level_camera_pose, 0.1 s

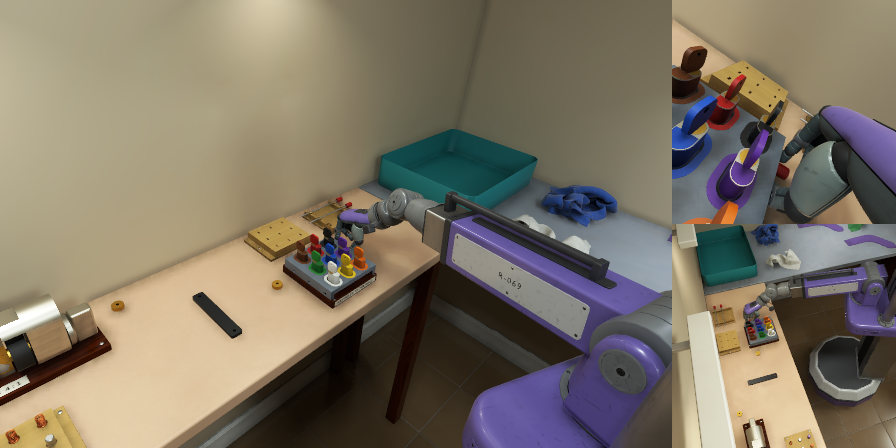R 70 652 926, -20 98 5, -68 -18 71, 10, tips 15 27 122, 15 68 123, 6 36 85, -8 31 78, -18 32 70. Base. Camera 684, 4 54 84, 100 -8 0
R518663481480598505432482571010t500500500i500500500m500500500r500500500l500500500 B500500500

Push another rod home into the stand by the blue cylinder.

R518658483481598505432483572010m500500501r500500499l500500501
